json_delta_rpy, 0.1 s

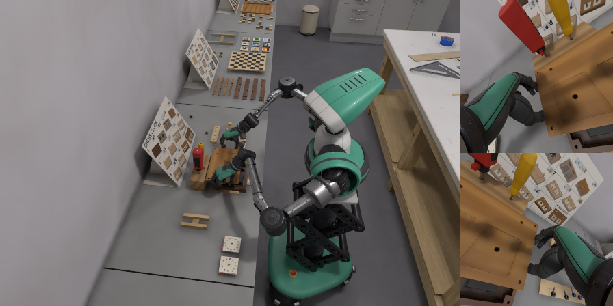R 503 -166 953, 1 -2 -100, 99 -13 1, 45, tips 15 17 124, 24 77 125, 7 77 125, -10 40 66, -21 39 60. L 501 92 952, 0 2 -100, -99 -14 0, 45, tips 14 -17 124, 24 -77 126, 6 -77 125, -10 -40 66, -21 -39 60. Base. Camera 334 1166 2155, 9 -73 -68, -99 -13 1

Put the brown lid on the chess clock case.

{"right": {"position": {"x": -9.9, "y": -3.5, "z": -5.1}, "rotation": {"roll": 0.4, "pitch": 0.0, "yaw": 0.2}, "grip": 0.49}, "left": {"position": {"x": -9.7, "y": -3.5, "z": -4.9}, "grip": 0.48}}
